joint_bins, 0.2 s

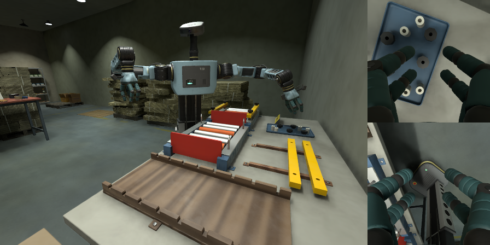R joints 81 100 -64 122 -79 103 -16, 332 -419 261, 0 0 -100, -78 -63 0, 39, tips 19 -28 131, 19 28 131, -19 28 131, -19 -28 131. L joints 112 97 -118 110 -119 82 -3, 405 550 148, 16 39 -91, 94 -35 2, 35, tips 19 25 131, 19 -25 131, -19 -25 131, -19 25 131. Torso joints 809. Base. Camera 1243 -313 379, -94 18 -28, 20 98 -3

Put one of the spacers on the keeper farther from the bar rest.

128 128 128 128 128 128 128 90 128 128 128 128 128 128 128 128 128 128 128 128 135 128 112 99 126 100 92 79 128 128 128 128 128 128 128 128 128 128 128 128 128 128 128 128
